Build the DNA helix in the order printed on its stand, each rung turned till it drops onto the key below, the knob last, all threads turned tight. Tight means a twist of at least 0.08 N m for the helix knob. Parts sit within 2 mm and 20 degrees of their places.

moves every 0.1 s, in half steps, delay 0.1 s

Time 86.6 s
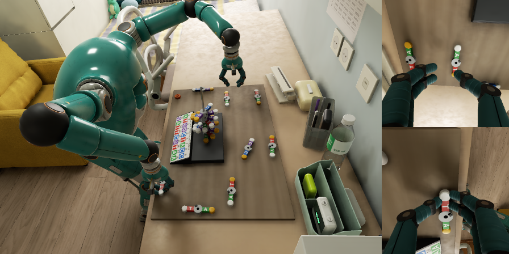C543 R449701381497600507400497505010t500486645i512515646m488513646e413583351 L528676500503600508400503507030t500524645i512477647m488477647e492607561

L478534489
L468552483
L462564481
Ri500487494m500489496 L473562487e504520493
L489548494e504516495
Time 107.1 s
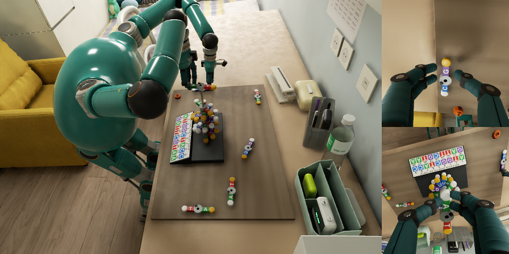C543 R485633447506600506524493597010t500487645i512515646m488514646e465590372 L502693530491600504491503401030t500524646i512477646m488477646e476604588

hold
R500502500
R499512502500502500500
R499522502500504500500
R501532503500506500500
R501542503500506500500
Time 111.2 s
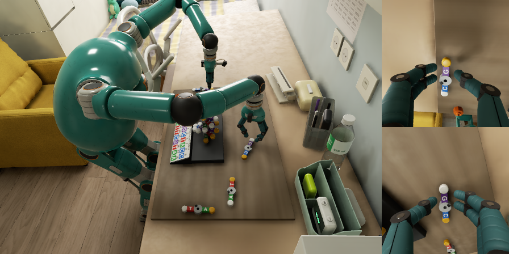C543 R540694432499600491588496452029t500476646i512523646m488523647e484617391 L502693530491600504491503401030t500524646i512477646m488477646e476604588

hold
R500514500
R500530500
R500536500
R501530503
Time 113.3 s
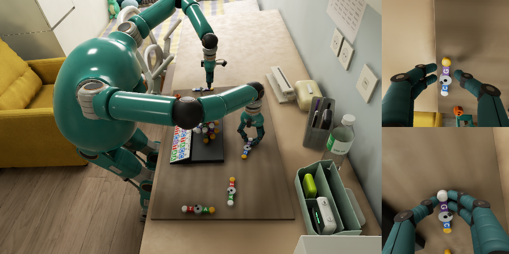C543 R539700432499600492588497453014t500480647i512511647m488511647e484621392 L502693530491600504491503401030t500524646i512477646m488477646e476604588

Rt500518493i500491495m500489495
Rt500519492i500489495m500488495
R503500497t500518493
R503482497m500490496
R499458497498496499500i500488495
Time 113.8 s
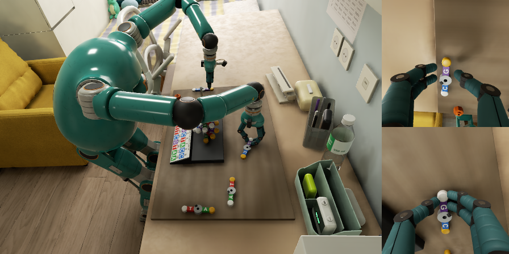C543 R540700432499600491588497453010t500482645i512511646m488510646e484621392 L502693530491600504491503401030t500524646i512477646m488477646e476604588

R484434497500482500500t500516494e490454480
R468420494500464500500
R453408489500442500500
R439404487500428500500
R433402485499424502500
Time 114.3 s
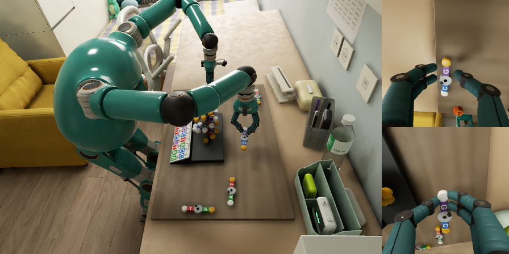C543 R532680430503600491599496485010t500483645i512511646m488510646e479610384 L502693530491600504491503401030t500524646i512477646m488477646e476604588

R433400485499422502500e451446449
R435400486499420502500e448448452
R437400486499420502500
R435404486499422502500
R435400486499422502500
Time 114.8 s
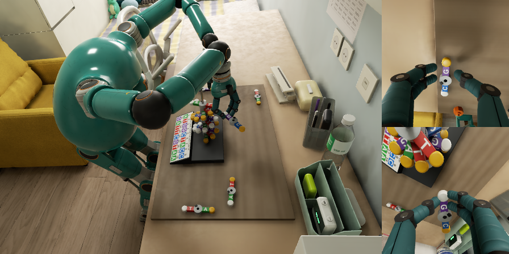C543 R514652426509599495582496557010t500483645i512511646m488510646e466596369 L502693530491600504491503401030t500524646i512477646m488477646e476604588

R434402489499420502500
R432408497499418502500e457472478
R425434524499418502500e473476491
R423460551499420502500e493484502
R428484555499434502500e503486509
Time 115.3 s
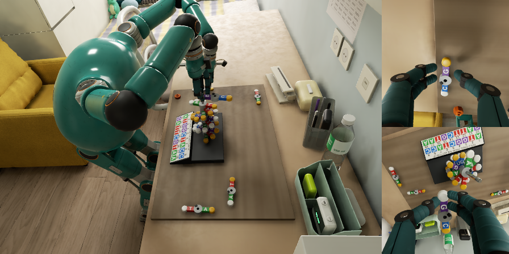C543 R494629428510599502519496598010t500483645i512511646m488510646e454589362 L502693529491600504491503401030t500524646i512477646m488477646e476604588

R437502547499454502500
R445508528502476501500
R454510513
R473508504
R493504502499500502500
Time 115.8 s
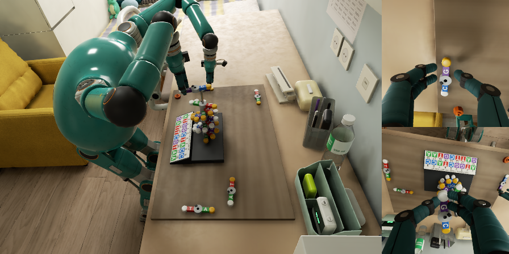C543 R478630437509599505489496599010t500483645i512511646m488510646e454586363 L502693530491600504491503401030t500524646i512477646m488477646e476604588

R502500501
hold
L500502500
R506500508 L500514500501500498500
R515500519 L500528500499500496500
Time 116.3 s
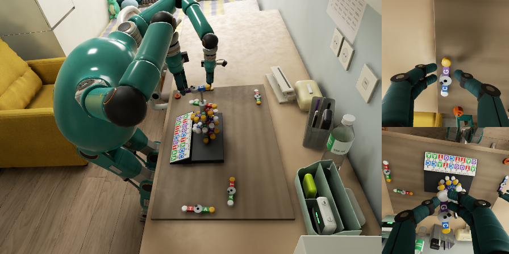C543 R478630437508600505489496599010t500483645i512511646m488510646e454586363 L502694530491600504491503400030t500524646i512477646m488477646e476604588

R521500528 L500532500
R522500530501500503500 L500530500
R520500523 L500518500
R514502515m500489495
R506504508
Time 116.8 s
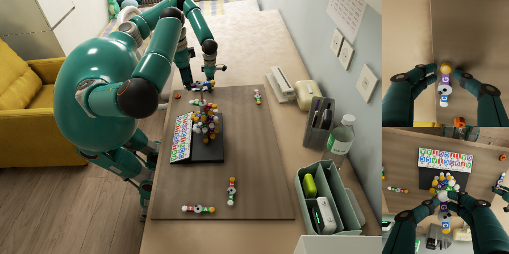C543 R484630444507600505489495599010t500483645i512511646m488510646e460586369 L502700530493600504491503400029t500524646i512477646m488477646e477607588

R503504505
R500506500
R500510500
R500510500
R498510499
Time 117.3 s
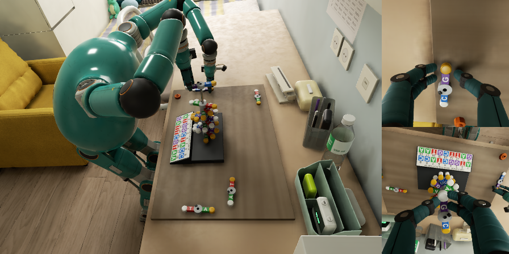C543 R484632445507600506489495599010t500483645i512511646m488510646e461587370 L502700530493600504491503400029t500524646i512477646m488477646e477607588

R498506499 Lt500500499
R500502500
hold
hold
R500512500500498500500 Lt500497500i500503500m500504500
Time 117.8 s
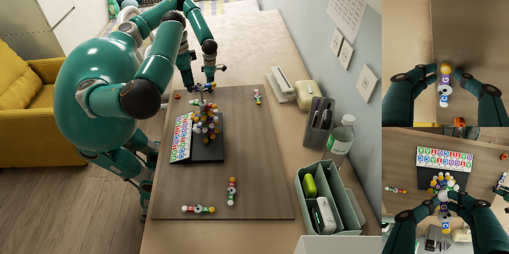C543 R484633445507600506489495599010t500483645i512511646m488510646e461587370 L502700530493600504491503400029t500524645i512477646m488477646e477608588

R498526499499496502500e499502497 Li500504500m500505500
R501540498500494500500e500510494
R501552496501490498500 Lt500497500i500504500m500505500
R502558494501486498500 Lt500497500i500504500m500505500
R502556494500486500500 Lt500497500i500504500m500505500
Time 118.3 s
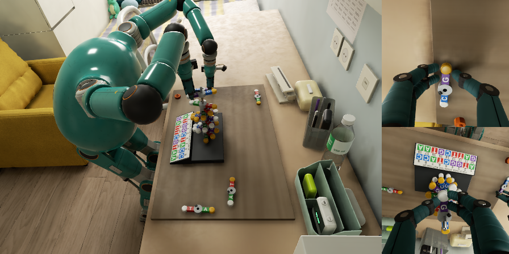C543 R484642444507600506484495599010t500483645i512511646m488510646e462590368 L502700530493600504491503400022t500521645i512481646m488482646e477608588

R501540496 Lt500497501i500504500m500505500
R500522500500498500500 Lt500497501i500504500m500505500
R498510499 Lt500496500i500504500m500505500
Rt500515494i500487494 L500500500t500501500i500504500m500500499
Lt500496499i500502500m500503499
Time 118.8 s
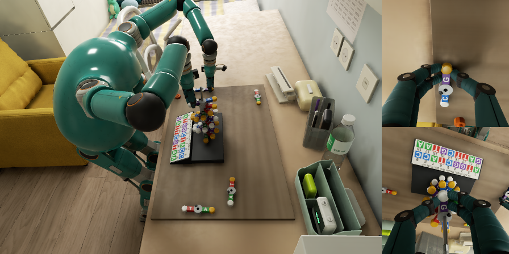C543 R484651443507600506478495597010t500483645i512511646m488510646e463595367 L502700529493600504491503400013t500517646i512486647m488488647e477607588

Lt500490496i500506498m500507497
Lt500483493i500509495m500512495
Lt500483493i500511495m500512495
Li500512495m500513495
hold
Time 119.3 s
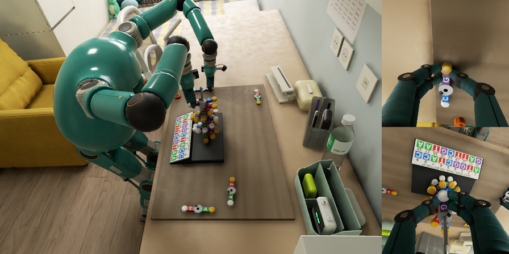C543 R484651443507600506478495597010t500483645i512511646m488510646e463595367 L502700530493600504491503400010t500515645i512487646m488489646e477607588

hold
R500502500t500508498i500493498m500494498 L501476498
Rt500499500i500499500m500499500 L500450494500498500500
Rt500499500i500502500m500502500 L500430475500490500500
R498498499t500498500i500503500m500503500 L499420449499480502500
R483484494t500497500i500504500m500504500 L500414429501474503500
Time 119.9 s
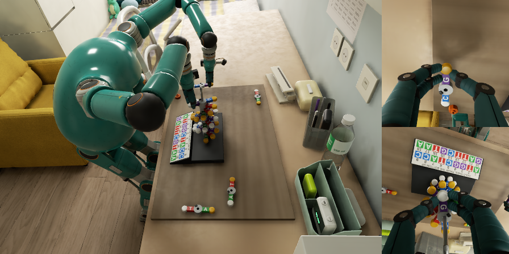C543 R484651443507600506478496597014t500480646i512512647m488511646e463595367 L502688525493600503496503400010t500515645i512487646m488489647e476604588

R471470485500506500500t500493500i500510500m500511500 L500410416502468501500e525454443
R491470457500530500500t500495499e459484470 L499408411500466500500e522452438
R521484427500556500500t500498499e446492458 L499410411499466502500e518454437
R548512410500578500500e448506458 L502410410499466502500
R560546406500588500500t500501500m500502500 L501414412499468502500
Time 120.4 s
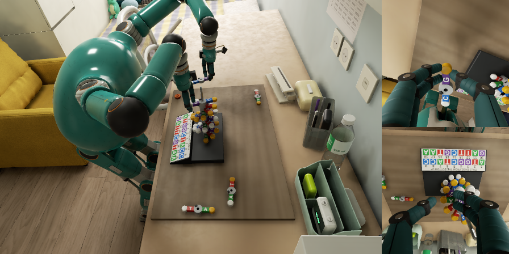C543 R484646431509600504508495600029t500475645i512522647m488521646e454592360 L501663502491600502526504404010t500515645i512487646m488489647e482592573

R560566410498590499500 L501412412499468502500
R557578415498590499500 L500410414500466500500
R555582419498590499500 L500410414500466500500
R553584418499590497500 L499414411498468499500
R555584419499590497500e502524494 L500428416498472499500e490462421
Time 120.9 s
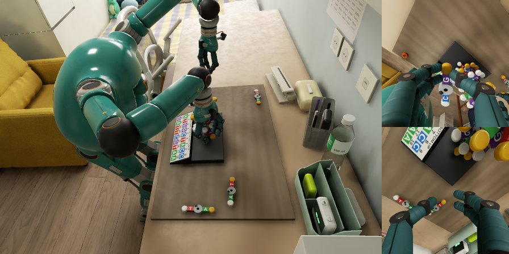C543 R501666407507600496581497558030t500476645i512523647m488523646e448600353 L501638478491600499555504417010t500515645i512487646m488489647e484580552

R555582419501588498500 L499446424499478502500
R552578424499582497500 L499476437499488502500
R546576435498572499500 L501500450
R530566459500546500500 L501504471
R514552483501520498500 L501502492
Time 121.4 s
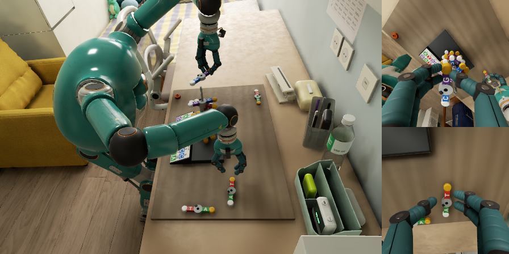C543 R514688386502600491599497486030t500476645i512523647m488523646e451609353 L501630460490599497566505425010t500515645i512487646m488489647e483575533

R503528497499506497500
R499510502
hold
hold
R500514500 L499500489
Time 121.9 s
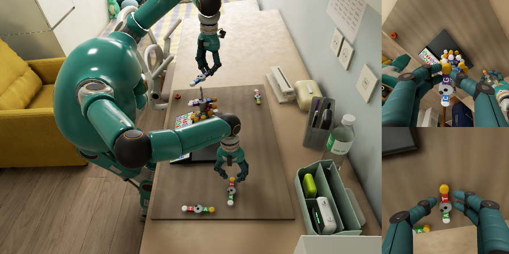C543 R515694385502600491598496481030t500476645i512523647m488523646e452612353 L501630460490599497566504425010t500515645i512487646m488489647e483575533

R500530500 L497500478502500501500
R500536500 L495500469504500501500
R500530500e509508505 L495500465
R500518500e505498504 L495500469502500501500
Re500500500 L498502480
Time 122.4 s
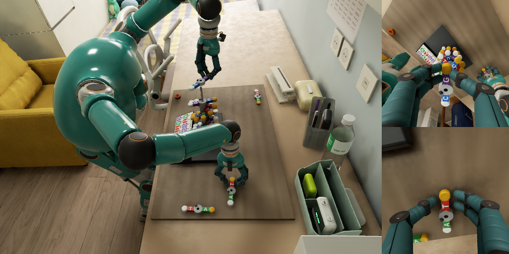C543 R515701385502600491598496482030t500476645i512523647m488523646e454614354 L500630453490599499566506425010t500515645i512487646m488489647e482576525

L499506489
L501508496
Rt500500501 L502508501
L502508501
L502508501
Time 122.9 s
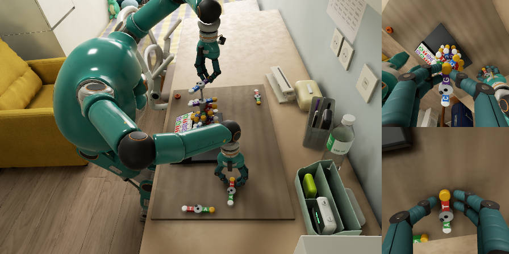C543 R515701385502600491598496482029t500476645i512523647m488523646e454614354 L500632451490599499566506425010t500515645i512487646m488489647e482577522

L502510501
hold
hold
L500500500
Rt500499500
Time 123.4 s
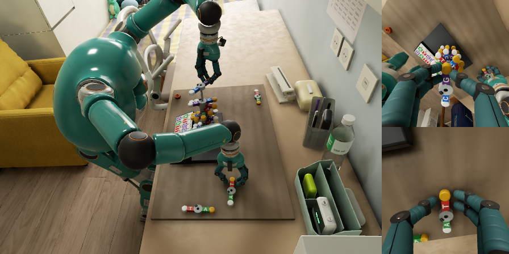C543 R515701385502600491598496482029t500476646i512523647m488523646e454614354 L500633451490599499566506425010t500515645i512487646m488489646e483578523

Rt500504500i500496500m500497500 L500502500
Rt500505500i500495500m500496500 L500512500501500498500
Rm500496500 L499524502501498498500
Rt500505500i500495500m500496500 L499536502500494500500
Rt500506499i500495500m500496500 L499544502500492500500
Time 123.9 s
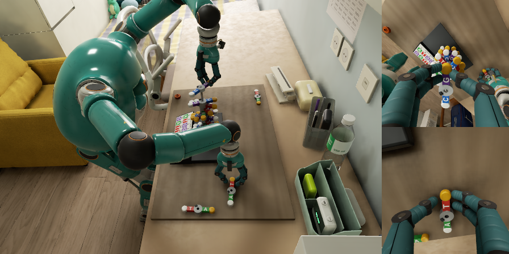C543 R514700385502600491598497482024t500478646i512518647m488519646e454614354 L499636451491600499567506426010t500515645i512487646m488489646e483578523

Ri500495500m500496500 L500546500500492500500
Rt500506499i500495500m500496500 L500540500500492500500e505508504
Rt500506499i500495500m500496500 L500532500e504506501
Rt500506500i500495500m500496500 L500520500e503506503
Rt500501500i500499500m500496501 L500510500e501502503
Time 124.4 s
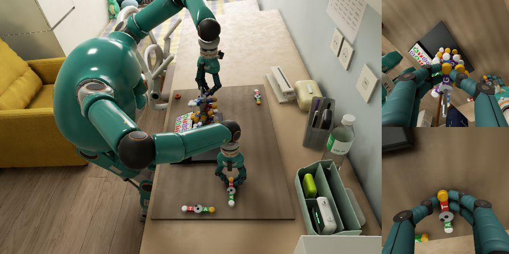C543 R514700385502600491598497482016t500480646i512512647m488514646e454614354 L499647452491600499571506430010t500515645i512487646m488489647e485581524

Rm500496500
Rm500495500
Rm500497499
Rt500508497i500494498m500496498
Rt500515495i500490496m500492496
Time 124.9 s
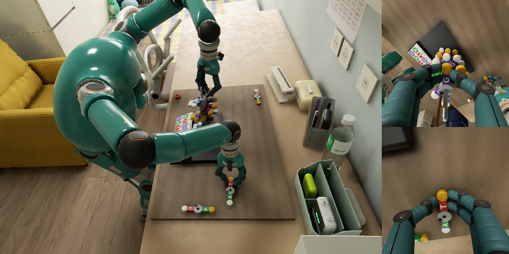C543 R515700385502600491598496482014t500479646i512512647m488510647e454614354 L499648452491600499571506430010t500515645i512487646m488489647e486582524

Rt500519492i500487494m500489495
Ri500489495
Rt500517493i500489495
hold
R503500499 Lt500489496i500510496m500510496
R503482499 Lt500496499i500503499m500503499
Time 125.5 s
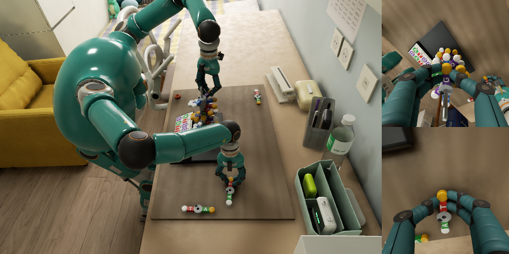C543 R514701385502600491598496482010t500482645i512510646m488509646e454614354 L499648452491600499571506430010t500515645i512487646m488489647e485582524

R503458503 L501502498t500501500i500499500m500499500
R507436525 L500502500t500502500i500498500m500498500
R508426547 L501500503t500503500i500497500m500497500
R513422569 L512486514t500504500i500496500m500496500
R517422583e539470536 L527476528500498500500t500507500i500493500m500490500
